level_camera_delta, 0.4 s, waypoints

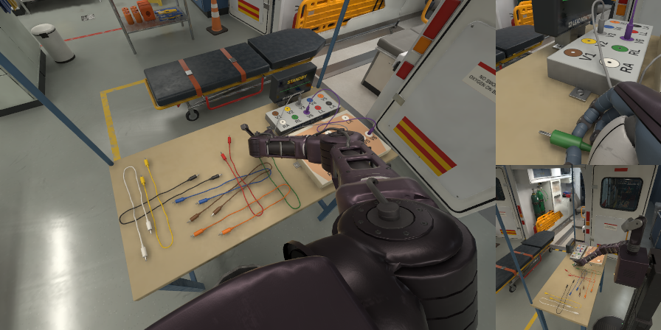R 47 644 550, -34 81 48, 81 0 58, 3, tips 14 25 90, 16 45 92, 6 37 59, -8 34 53, -18 33 47. Base. Head -28 57. Camera 1494, 0 84 54, 100 0 0

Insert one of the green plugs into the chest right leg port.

R515430490500501500497t502508496i502489494m500500495r500500497l501501497 B500500500 E500500
